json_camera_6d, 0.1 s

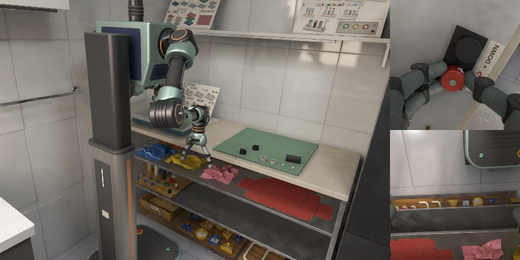R 9 145 1292, -4 94 35, -82 -23 52, 126, tips 0 -75 146, 12 74 147, -12 74 147. L -256 -104 1903, -4 94 34, -26 32 -91, 17, tips 0 17 145, 12 -17 146, -12 -17 147. Base. Camera 1446, 5 -94 -34
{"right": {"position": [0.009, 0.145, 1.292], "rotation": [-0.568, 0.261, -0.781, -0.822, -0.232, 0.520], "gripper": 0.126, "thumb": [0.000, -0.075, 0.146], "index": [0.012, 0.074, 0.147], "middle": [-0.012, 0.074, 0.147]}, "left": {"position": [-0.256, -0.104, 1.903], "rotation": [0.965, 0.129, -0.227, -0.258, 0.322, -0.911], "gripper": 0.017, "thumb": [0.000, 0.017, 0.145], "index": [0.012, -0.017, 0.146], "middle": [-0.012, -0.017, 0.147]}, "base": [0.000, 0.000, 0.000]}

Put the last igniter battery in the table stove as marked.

{"right": {"position": [0.009, 0.145, 1.292], "rotation": [-0.568, 0.261, -0.781, -0.822, -0.232, 0.520], "gripper": 0.126, "thumb": [0.000, -0.075, 0.146], "index": [0.012, 0.074, 0.147], "middle": [-0.012, 0.074, 0.147]}, "left": {"position": [-0.256, -0.104, 1.903], "rotation": [0.965, 0.129, -0.227, -0.257, 0.323, -0.911], "gripper": 0.002, "thumb": [0.000, 0.012, 0.143], "index": [0.012, -0.014, 0.145], "middle": [-0.012, -0.012, 0.145]}, "base": [0.000, 0.000, 0.000]}
